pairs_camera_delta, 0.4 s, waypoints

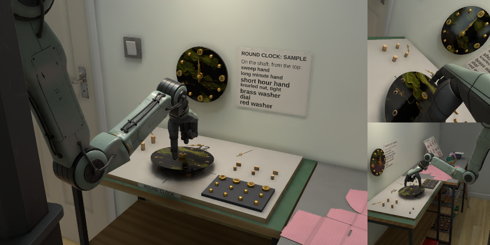R -9 81 1321, 3 93 38, 31 -37 88, 67, tips 20 -1 149, 20 116 150, 8 53 90, -14 48 80. Base. Camera 1517, -2 -93 -38

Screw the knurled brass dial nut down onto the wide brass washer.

position x=+1 y=-2 z=+2 rotation rx=-0.3 ry=-11.8 rz=-4.8 grip=-23 thumb thumb_x=+0 thumb_y=+16 thumb_z=-6 index index_x=+0 index_y=-17 index_z=-3 middle middle_x=+0 middle_y=+0 middle_z=+0 ring ring_x=+0 ring_y=+0 ring_z=+0 | base forward=+0 left=+0 turn_left=+0.0
